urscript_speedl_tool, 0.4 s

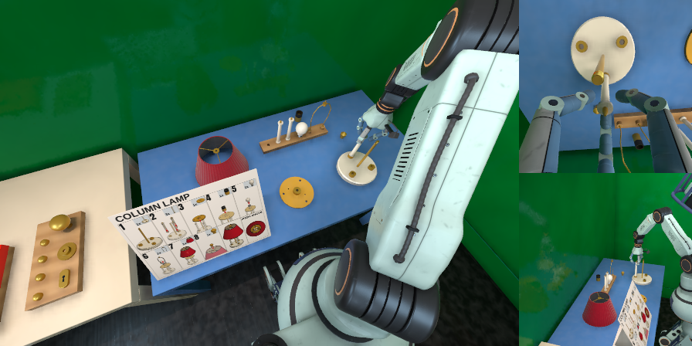R 411 630 516, 0 100 1, -97 -1 26, 35, tips 0 -26 146, 22 13 146, -22 13 146. Base. Head -18 61. Camera 793, 0 87 49, 100 0 0

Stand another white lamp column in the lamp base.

speedl(in_tool([-0.003, 0.064, -0.153, 0.00, -0.01, 0.04]), a=5)
rq_move(191)
set_thumb([0.000, 0.000, 0.003])
set_index([0.000, 0.000, 0.000])
set_middle([0.000, 0.000, 0.000])
set_base([0.000, 0.000, 0.000])
set_head([0.00, 0.00])
